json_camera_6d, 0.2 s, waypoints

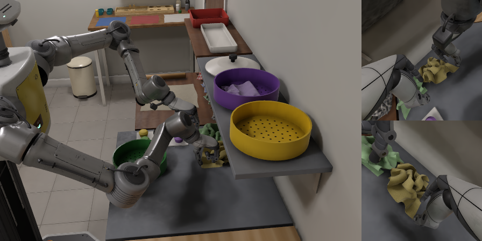R 105 161 1395, 4 84 54, 98 -14 15, 21, tips 14 25 134, 16 77 136, 6 47 80, -11 44 72. L 38 38 1466, 19 84 50, -97 7 25, 21, tips 14 -25 134, 16 -77 136, 7 -47 80, -11 -43 71. Base. Camera 919, -3 -84 -54
{"right": {"position": [0.105, 0.161, 1.395], "rotation": [-0.203, -0.520, 0.830, 0.979, -0.139, 0.152], "gripper": 0.021, "thumb": [0.014, 0.025, 0.134], "index": [0.016, 0.077, 0.136], "middle": [0.006, 0.047, 0.080], "ring": [-0.011, 0.044, 0.072]}, "left": {"position": [0.038, 0.038, 1.466], "rotation": [-0.175, 0.530, -0.830, -0.965, 0.074, 0.251], "gripper": 0.021, "thumb": [0.014, -0.025, 0.134], "index": [0.016, -0.077, 0.136], "middle": [0.007, -0.047, 0.080], "ring": [-0.011, -0.043, 0.071]}, "base": [0.000, 0.000, 0.000]}

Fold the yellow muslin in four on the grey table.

{"right": {"position": [0.115, 0.166, 1.407], "rotation": [-0.192, -0.523, 0.831, 0.981, -0.122, 0.150], "gripper": 0.021, "thumb": [0.014, 0.025, 0.134], "index": [0.016, 0.077, 0.136], "middle": [0.006, 0.047, 0.081], "ring": [-0.011, 0.044, 0.072]}, "left": {"position": [0.038, 0.038, 1.466], "rotation": [-0.175, 0.530, -0.830, -0.965, 0.074, 0.251], "gripper": 0.021, "thumb": [0.014, -0.025, 0.134], "index": [0.016, -0.076, 0.136], "middle": [0.007, -0.047, 0.080], "ring": [-0.011, -0.043, 0.072]}, "base": [0.000, 0.000, 0.000]}
